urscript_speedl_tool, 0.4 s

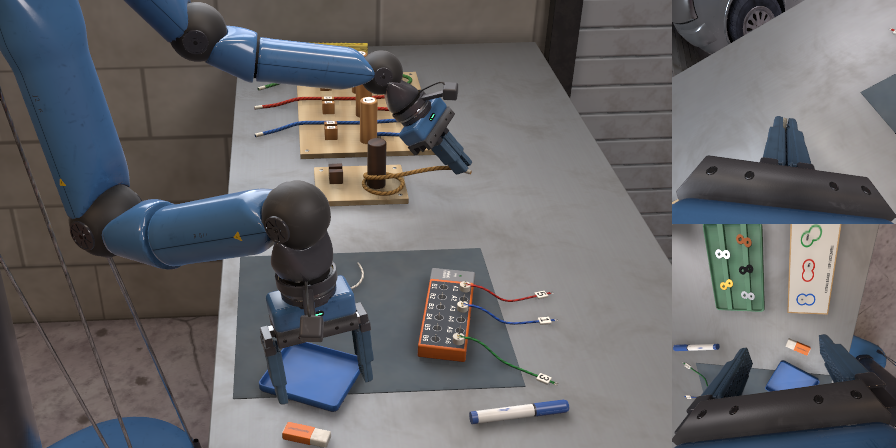R -21 773 875, 12 99 -7, -96 10 -26, 94. L 219 838 1522, 65 75 -11, -50 31 -81, 6. Base. Camera 1769, 0 54 84, 100 1 0

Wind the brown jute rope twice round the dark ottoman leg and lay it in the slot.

speedl(in_tool([0.000, 0.000, 0.000, 0.00, 0.00, 0.00]), a=5) # right
rq_move(0) # right
speedl(in_tool([-0.164, -0.167, -0.060, 0.31, -0.10, -0.78]), a=5) # left
rq_move(255) # left
set_base([0.000, 0.000, 0.000])
